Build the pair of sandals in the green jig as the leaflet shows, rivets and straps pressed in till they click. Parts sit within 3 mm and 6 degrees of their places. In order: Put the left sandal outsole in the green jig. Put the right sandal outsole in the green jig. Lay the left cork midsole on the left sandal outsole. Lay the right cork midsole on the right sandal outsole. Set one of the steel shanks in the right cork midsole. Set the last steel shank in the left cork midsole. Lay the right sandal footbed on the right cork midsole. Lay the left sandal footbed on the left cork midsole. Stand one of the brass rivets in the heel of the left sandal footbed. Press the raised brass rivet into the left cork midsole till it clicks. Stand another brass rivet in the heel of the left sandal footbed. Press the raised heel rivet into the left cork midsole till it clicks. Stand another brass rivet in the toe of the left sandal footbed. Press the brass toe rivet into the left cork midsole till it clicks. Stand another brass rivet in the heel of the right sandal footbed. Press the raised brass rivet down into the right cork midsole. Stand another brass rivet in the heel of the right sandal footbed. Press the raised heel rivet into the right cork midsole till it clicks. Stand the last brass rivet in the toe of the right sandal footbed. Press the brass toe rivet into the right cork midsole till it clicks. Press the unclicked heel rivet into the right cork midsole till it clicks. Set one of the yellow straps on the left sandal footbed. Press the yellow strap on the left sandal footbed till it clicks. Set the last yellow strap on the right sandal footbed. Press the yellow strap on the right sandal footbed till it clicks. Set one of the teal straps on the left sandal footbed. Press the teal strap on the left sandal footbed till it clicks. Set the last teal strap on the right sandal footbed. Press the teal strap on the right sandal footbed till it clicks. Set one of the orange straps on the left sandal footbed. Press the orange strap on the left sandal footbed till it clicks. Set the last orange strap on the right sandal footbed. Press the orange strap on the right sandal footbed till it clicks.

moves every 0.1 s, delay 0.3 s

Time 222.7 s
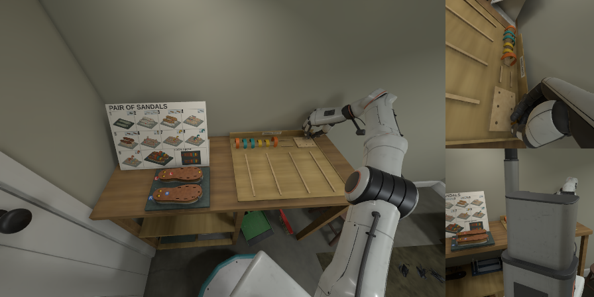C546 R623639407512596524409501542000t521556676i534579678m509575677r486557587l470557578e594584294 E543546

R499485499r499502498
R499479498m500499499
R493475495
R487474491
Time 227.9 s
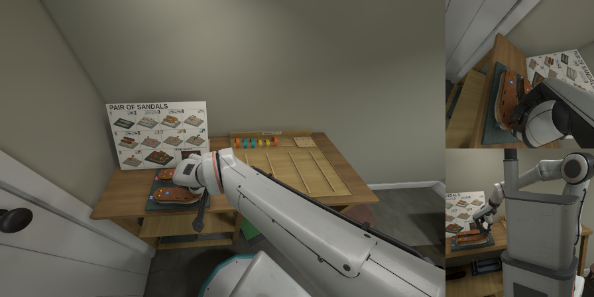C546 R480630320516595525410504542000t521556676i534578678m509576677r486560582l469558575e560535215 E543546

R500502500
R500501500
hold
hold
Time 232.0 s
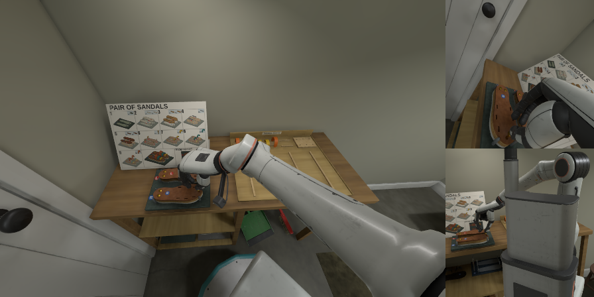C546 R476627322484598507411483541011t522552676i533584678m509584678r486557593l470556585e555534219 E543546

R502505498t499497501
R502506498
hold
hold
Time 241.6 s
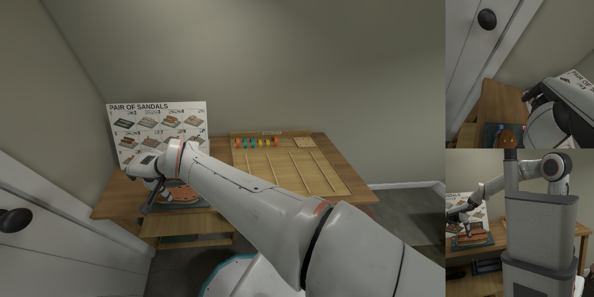C546 R438625318484598507411482542099t521485675i522648676m508562606r486557593l470556585e547534232 E543546

R508499503500501500500t500512502i500487502
R516500506500502500500t500517502i500481502
R524500509499503500500
R530500512499505500500t500510500i500488500
R536500515499507499500t500509499i500488500
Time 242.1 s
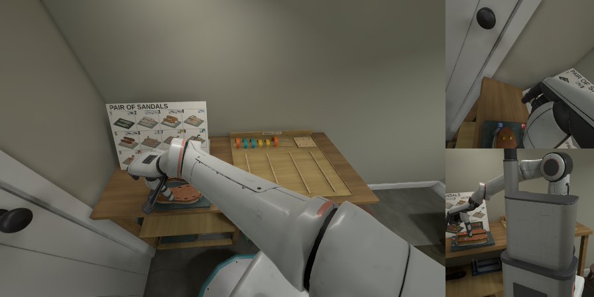C546 R440625319484598508411482542088t521491677i522640678m508562606r486557593l470556585e547534232 E543546

R541501516499508499500t500509499i500488500
R545501518499509499500t500510500i500488500
R548502519499511498500t500511500i500488500
R548502521499512498500t500511500i500488500
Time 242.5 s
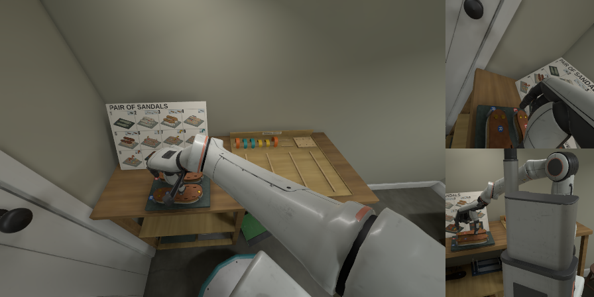C546 R454625324485599507415483550064t521507677i522622678m508562606r486557593l470556585e551534228 E543546

R548501522499512497500t500510500i500489500
R548501523499513497500t500510500i500495500
R547501523498514498500t500510500i499496500
R545501525498514498500t500503499i500494499m500500499
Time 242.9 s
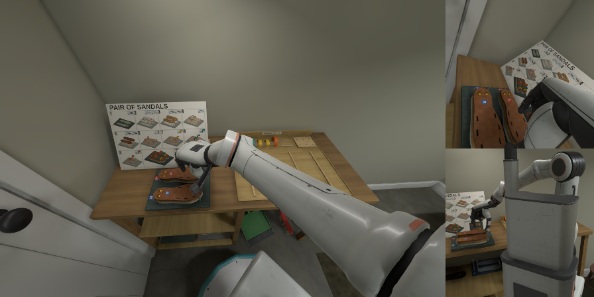C546 R474626333486599508424485564044t521519677i522607678m508562606r486557593l470556585e554534224 E543546

R545501528499514497500t501517497i502478496m500500496r500501497l500500497
R544502529499515497500t500502500i500499500m501500500r500500501l500500501
R543501531499515497500t501513498i501491498m500500499r500500499l500500499
R540501532499514497500t499494502i498512502m500500502r500500502l500500502
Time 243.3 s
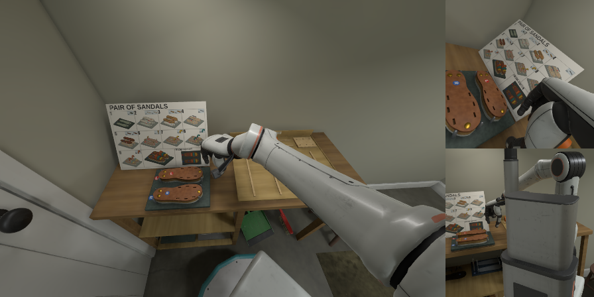C546 R494626344490599507439488578031t521529676i522600678m509562605r486557593l470556584e553534223 E543546

R540500535499514497500
R539501536499514498500
R537501536499514498500
R537500536500513498500
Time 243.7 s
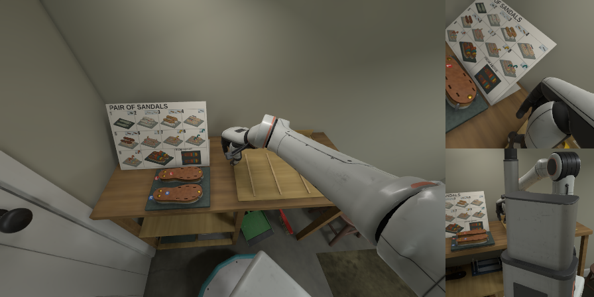C546 R512627358494600506457492590021t522536676i522596677m509562604r486557593l470556584e552534228 E543546

R537500536500512497500
R538500536500511497500
R538501536500510498500
R537501535500509498500
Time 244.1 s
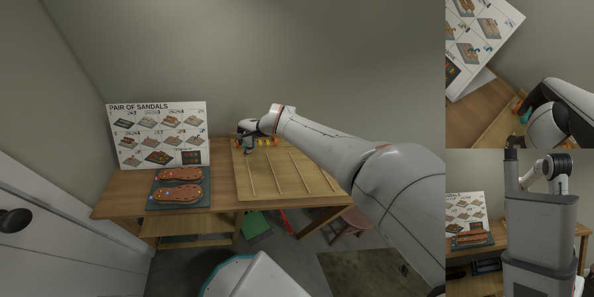C546 R528628374496600504475495597029t521531677i521602678m509562605r486557594l470556585e551535240 E543546

R533502532501508498500
R528506527501506499500
R522510521501503499500
R513513513
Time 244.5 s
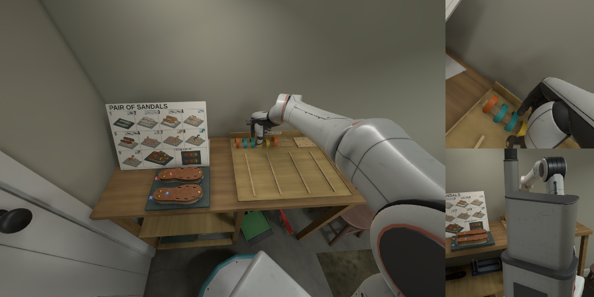C546 R544628389499600502489497599029t521531677i521602678m509562605r486557594l470556585e552538253 E543546

R506513505
R502509501
R500502499
hold
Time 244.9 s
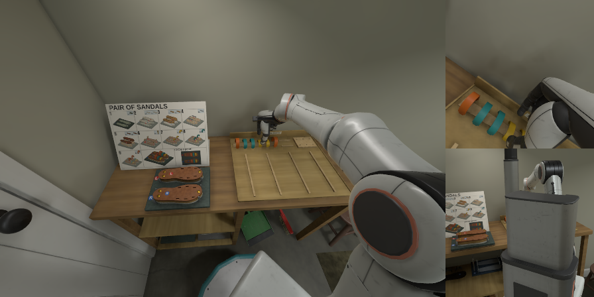C546 R552633397499600502493498600029t521531677i521602678m509562605r486557594l470556585e554542263 E543546

hold
hold
R500499499500501500500
hold
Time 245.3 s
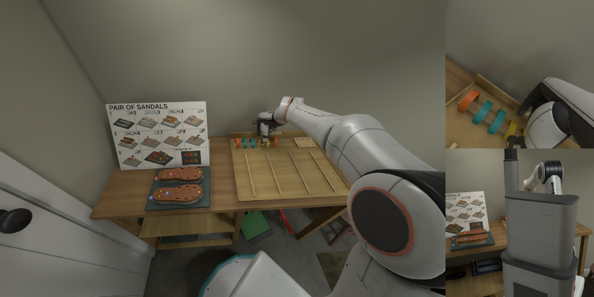C546 R552635397500600503493497600029t521531677i521602678m509562605r486557594l470556585e554542263 E543546

hold
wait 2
R500501498500499500500
R500505497500498500500
R501508497
